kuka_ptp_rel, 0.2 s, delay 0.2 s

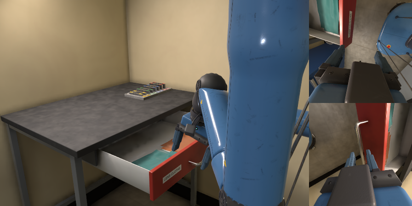R joints 9 -32 121 7 -55 -102, 362 -241 737, 57 0 -82, 82 0 57, 35. L joints -50 -7 126 -13 -108 -45, 330 -5 832, 28 0 -96, -96 0 -28, 94. Torso joints 626. Base. Camera -36 597 1210, 61 -74 -29, -78 -63 -3

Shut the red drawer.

R: PTP_REL {A1 -0.31, A2 1.23, A3 -2.37, A4 -0.12, A5 1.17, A6 0.22}
